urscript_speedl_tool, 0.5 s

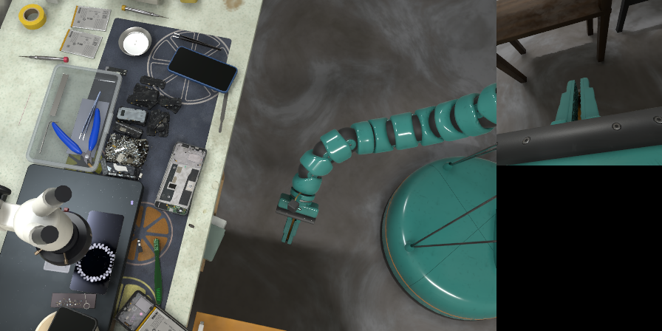R 129 1530 317, -26 61 -75, -96 -5 29, 6. Camera 1913, 1 94 33, 100 -1 0

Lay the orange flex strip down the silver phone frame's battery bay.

speedl(in_tool([0.165, 0.042, -0.123, -0.19, -0.01, 0.02]), a=5)
rq_move(246)
